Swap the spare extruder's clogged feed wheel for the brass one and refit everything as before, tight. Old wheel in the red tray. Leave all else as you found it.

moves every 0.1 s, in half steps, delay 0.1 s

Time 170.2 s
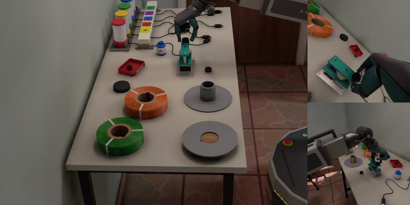C535 R516712661501600501400501492014t515523622i515567623m507536586r491531578l482532570e567668663

R498500501497396499500t500499500i500503500
R499500503497424499500t500506498i501495499m500500499r500499498l501500499
R499500503497458499500t500515494i502485496m500498496r500499496l501499496
R499500503497498499500t501523491i503478494l502499496
R498500501497538499500m500498496r500499496l502499496
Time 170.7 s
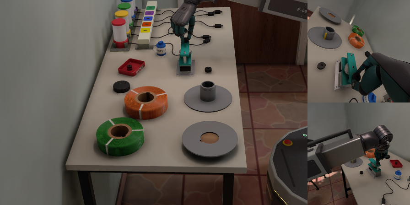C535 R516712661500600501434500425007t517528622i516564622m507535586r491531577l482532569e556667678

R498498501500578500500i503479494m500498496r500499496l502500496
R497500503500602500500m500498496r500499496l501499496
R499500503500612500500m500499496r500499496l501499496
R499500503500612500500m500499496r500499496l501499496
R499500503500612500500m500499496r500499496
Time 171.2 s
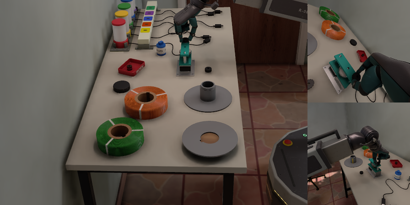C535 R516712661501600500401501484004t516529621i515564622m507532579r491530572l483530562e567668666

R499500503500614500500m500499496r500499496l500500498
R499500503502614499500m500499496r500500496l500501498
R499500503502614499500m500500497r500500496
R501500502502614499500
R501500502501614497500m500501498r500500497
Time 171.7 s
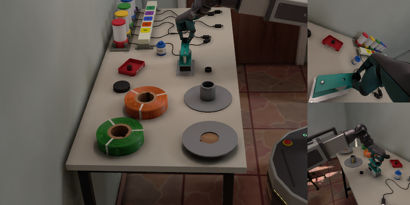C535 R516712661500600499435500576003t516529621i516563622m507531573r492529566l483531557e562668644

R501500502499614498500
R501498502499604498500t501513496i502487497m500500499r500500498
R500498500499576496500t500502500i500498500m500499501r500500501
R500500500499540496500t500499500i500501500
R501500502499500498500
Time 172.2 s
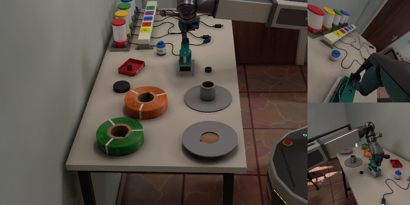C535 R517712661499600500520500598005t515528622i515564623m507532572r492529566l483531557e540667636

R500500500499462498500t501500499i500501500
R500500500499426498500t501500500
R498500501499404498500t500507499i501493499m499505513r499503511l499501513
R498500501500394500500t500516496i502483496m500503510r500502507l499501510
R498500501501392502500t501524491i504475492m500502502r500501500l500500504
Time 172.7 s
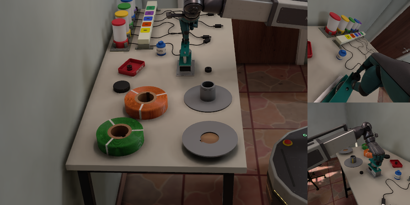C535 R517712661501600500481500598006t516528622i515565623m507532576r492529570l483531560e550667637

R498500501499392503500i504475492m500499496r500499496l501500496
R498500501499402503500t502523491m500499496r500499496
R498500501501428502500m500499496r500499496l501500496
R498500501501460502500m500499496r500499496l501500496
R499500503498500501500m500499496r500499496
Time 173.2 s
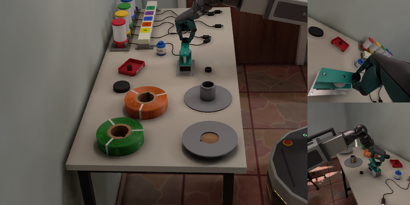C535 R516712661500600501413500549004t515529622i515564622m507533578r492529570l483531561e566668650

R499500503498538501500t503523491m500499496r500500496l501500497
R499500503500574500500
R499500503500596500500m500500497r500500497l500500499
R501500502500604500500
R501500502499606498500
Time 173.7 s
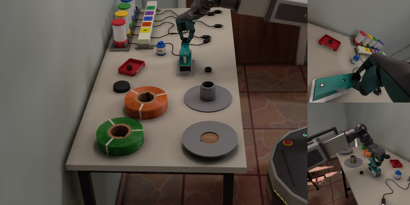C535 R516712661500600500439500579004t515529622i515564622m507532572r492529565l483531557e561667643

R501500502499608498500
R501500502501596497500t502514495i502485496m500500499
R500500500501572497500t500503499i500498499m500499500r500500499
R500500500499546498500t499500500i500501500m500500501r500500501
Rt500499500r500500501
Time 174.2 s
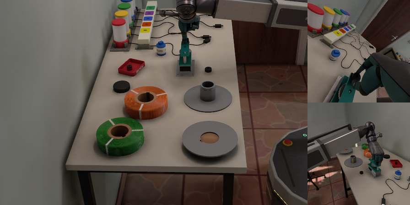C535 R517712661500600500521500598005t515529622i515564622m507532571r492529565l483531556e539667636

Ri500500501r500500499
R501500502500500500500t501499500r500500499
Rt500496500i500503500
Rt500492500i500508500m500501503r499501504l500500502
Rt500494500m500499507r499501506l500500509
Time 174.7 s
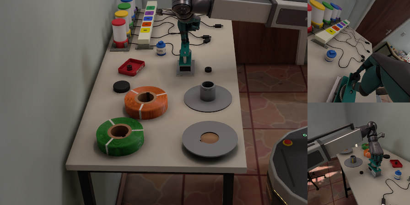C535 R517712661500600500529500596008t515526622i515567623m507533572r492528565l483531557e537667636

R497500503500486500500m500502510l500500507
R497500503500468500500m500502507r500501503l499501509
R498500501500438500500m500502506r500501503
R498500501500408500500r500501503l500501506
R498500501500392500500m499502504r500501503
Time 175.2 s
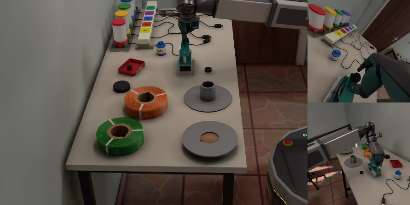C535 R516712661500600500506500600019t515520622i515574623m507534582r492530573l482531567e543667636

R498500501500388500500r500501503
R498500501501386502500l500501502
R499500503501384502500
R499500503499386503500
R498498501499388503500
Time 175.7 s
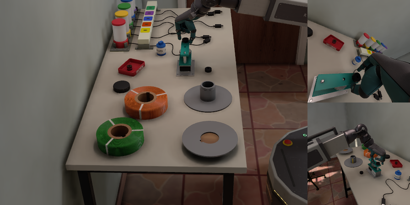C535 R516712661501600501419501558020t515520622i515574623m506536586r492532578l481532570e565668648

R498498501499388503500t500501500
R498498501498386501500i500495499
R499500503498386501500t500504500i500489499
R499500503498388501500t500507500i500492499
R498500501498408501500t500510500i500497500
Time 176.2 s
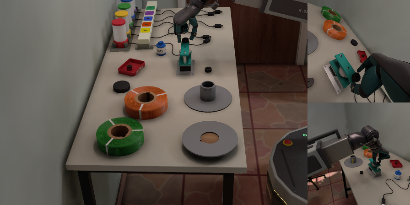C535 R516712661500600502408501462016t515522622i515569623m506536586r492532578l481532571e564667670

R498498501497438499500t500506500i500499500
R500498500497468499500t500501499i500501500
R498500501497486499500t500510496i501490498m500499498r500499497l501500498
Rt501519493i503481495m501498496r500499496l502499496
Rt501522492i503478494m501498496r500499496
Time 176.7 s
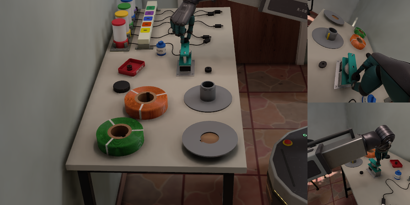C535 R516712661499600501437500422009t516527622i515565623m506536586r492531577l482532570e555667679

R498500501500502500500t501523492i503478494m500498496r500499496l502500496
R498498501500512500500m500498496r500499496l502500496
R498498501500524500500m500499496r500499496l501499496
R499500503500540500500t502524491i503480494m500499496r500499496l501499496
R499500503500554500500t503523492i503482495m500499496r500499496l501499496
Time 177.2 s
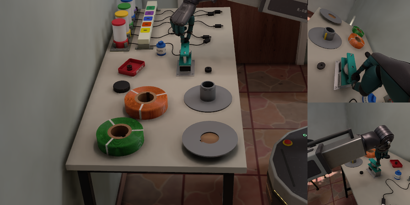C535 R516712661500600500431500427006t515527622i516563622m507533579r492530572l483531563e556667678

R501500502500560500500t503516495i502490497m500499496r500499496l501500497
R499500503500560500500t504511497i501494499m500499496r500499496l500500498
R499500503500560500500m500499496r500500496l500501498
R498500501500560500500i500492498m500500496r500500496
R498500501500560500500t503513496i501489497
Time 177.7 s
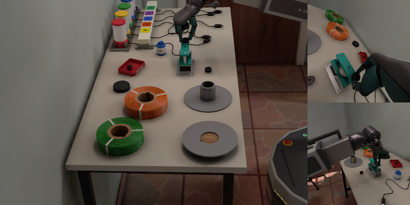C535 R516712661500600500404500471006t515527622i516564623m507532573r492528566l483530558e566668669

R498500501500560500500t504516495i502486497m500501498r499500497
R498500501501560502500t504519494i502484496
R498500501500560500500t504520493i502483495
R498500501500562500500t506522492i503481495
R499500503500562500500t506524491i503480494
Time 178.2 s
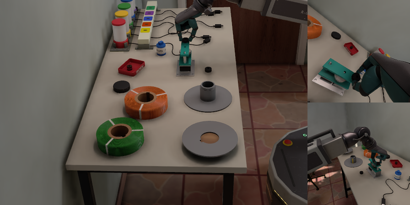C535 R516712661500600500403500525005t514528621i516563622m507533570r492529564l483531557e568668657

R499500503500560500500t507524491
R498500501499560498500t508524491
R500500500499562498500
R500500500502562499500
R500500500502548499500
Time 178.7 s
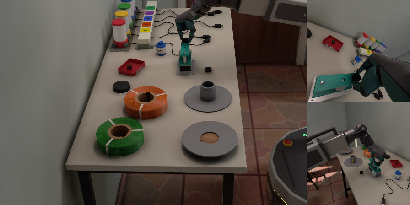C535 R516712661500600500431500572005t512528621i516562622m507533570r492529564l483531557e563668645

R501500502499532498500t511523491i503481494
R500500500500492500500
Rt513523491
hold
hold
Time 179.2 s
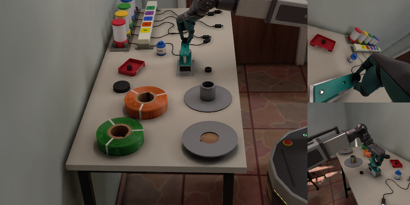C535 R516712661499600501442499581004t512529621i516563622m507533570r492529564l483531557e560668642

hold
R498500501500500500500t508515495i501487497r500500499
R498500501500498500500t502504499i500497499r500500499
R499500503500500500500t500499500i500501500r499500500l499500500
R499500503r499500500l499500500
Rt501500500r500500499l501500500
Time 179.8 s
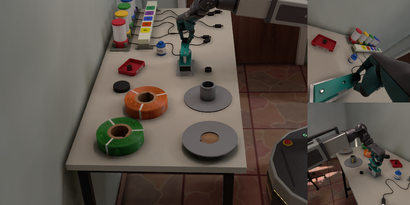C535 R516712661499600501441499581007t511527621i516565622m507533570r492528564l482531556e561668642

R498496501t501500500i500501500r501500500l501500500
R498488501t502497500i500504500
R500480500500502500500m500500503r500500502l500500502
R505474496499504498500t502494500i500506500r500500503l501499504
R513474489499506498500t502494500i500507500m500501509r499501506l500500504
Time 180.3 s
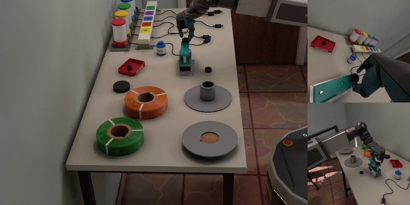C535 R517709661499600501442499582012t513524621i516568622m507533572r492528566l482531557e560666642

R528484473498508501500i499506500m500502507l500501506
R544500458498512501500m500501505r499503506l500501505
R553520448500514500500m500501503r500502505l500500506
R558538442499516498500m500501503r500501503l500500505
R554554444499518498500i500501501m500501503r500501503l500500504
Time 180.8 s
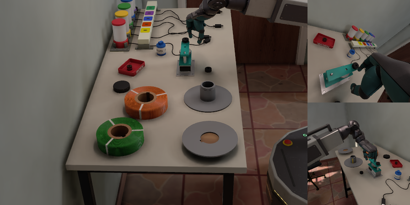C535 R527709651499600501450499587021t514519621i515575622m507534580r491531574l482531566e567664634

R548564452499518498500m500501503r500500502l500501502
R534568466497514499500m500501503r500500502l500501502
R520562480497512499500m499501503l500501502
R507548491499508498500m499501503l500501502
R501530497499504498500
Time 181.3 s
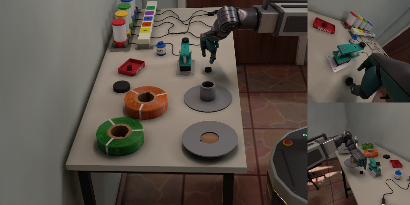C535 R537725641499600500463500593023t514518621i515576623m506536585r491531578l482532569e575677624

R501514502
Rm500500501
R499500503
hold
R498500501
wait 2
R499508503
